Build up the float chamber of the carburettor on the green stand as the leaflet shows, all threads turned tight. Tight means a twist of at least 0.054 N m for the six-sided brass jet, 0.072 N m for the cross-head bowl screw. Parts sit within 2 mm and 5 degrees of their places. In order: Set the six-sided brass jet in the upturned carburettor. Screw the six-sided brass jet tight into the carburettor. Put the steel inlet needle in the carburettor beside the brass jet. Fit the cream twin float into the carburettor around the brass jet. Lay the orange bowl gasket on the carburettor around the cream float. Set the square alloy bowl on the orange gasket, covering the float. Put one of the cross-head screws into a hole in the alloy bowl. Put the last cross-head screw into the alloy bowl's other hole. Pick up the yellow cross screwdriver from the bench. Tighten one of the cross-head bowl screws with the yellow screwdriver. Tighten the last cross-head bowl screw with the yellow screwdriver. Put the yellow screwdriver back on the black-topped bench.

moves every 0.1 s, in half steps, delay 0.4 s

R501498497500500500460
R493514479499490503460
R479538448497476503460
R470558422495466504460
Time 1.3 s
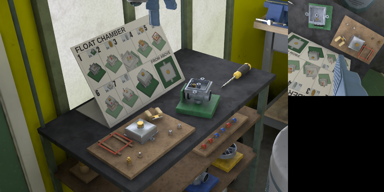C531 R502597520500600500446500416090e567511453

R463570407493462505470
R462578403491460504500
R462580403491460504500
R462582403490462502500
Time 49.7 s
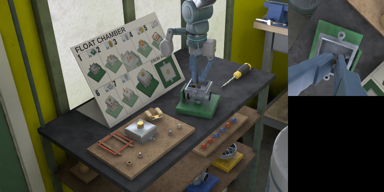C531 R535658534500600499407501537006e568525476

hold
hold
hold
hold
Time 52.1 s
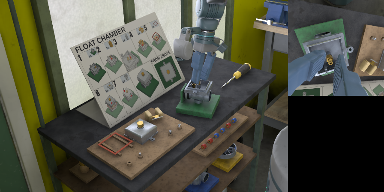C531 R534656532482597486423477440021e574526479

hold
R501498497
hold
R501498497500498500500
R502504499500488500500
R504512498500476500500
R502512499500480500500
R502506499
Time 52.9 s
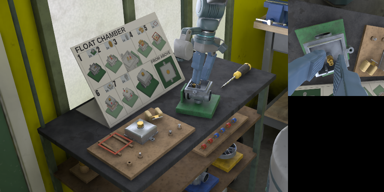C531 R535656532482597486424477440021e574526479

R503502497
R503500497
hold
R501498497500500500486
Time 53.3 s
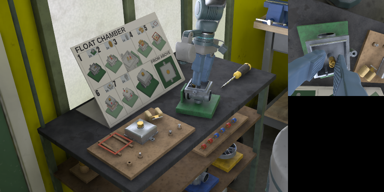C531 R535659532484597484431477431021e573528482

hold
hold
hold
hold
hold
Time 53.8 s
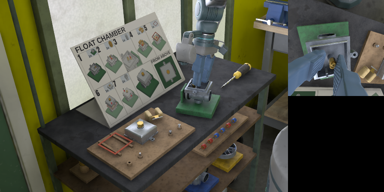C531 R535659532484597484431477431021e573528482

R499496498500502500496
R499496498502514499500
R500496500502528499500
R498496501500536500500
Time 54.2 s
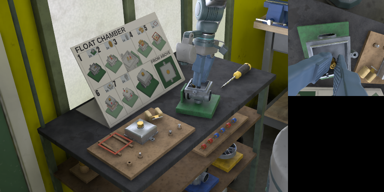C531 R535659532484597484431477431010e573528482

R498496501500536500500
R498496501500536500500
R498496501500538500500
R498496501500538500500
